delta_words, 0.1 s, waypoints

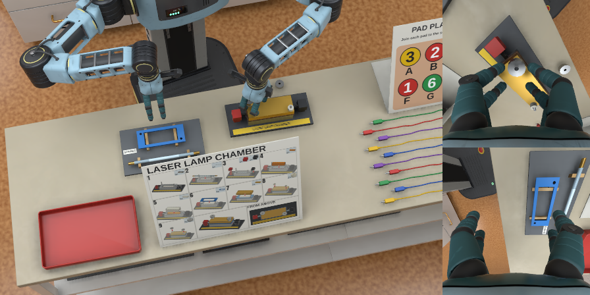R -218 1690 872, 0 100 -1, 16 -1 -99, 112, tips 19 -66 131, 19 66 131, -19 66 131, -19 -66 131. L 80 1732 868, 0 100 0, 48 0 88, 35, tips 19 25 131, 19 -25 131, -19 -25 131, -19 25 131. Base. Camera 2625, -1 92 39, 100 1 0

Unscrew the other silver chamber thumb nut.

R cw 1t500500500i500500500m500500500r500500500 L right 0 cw 2 close 1t500500500i500500499m500501499r500500500 B501499501
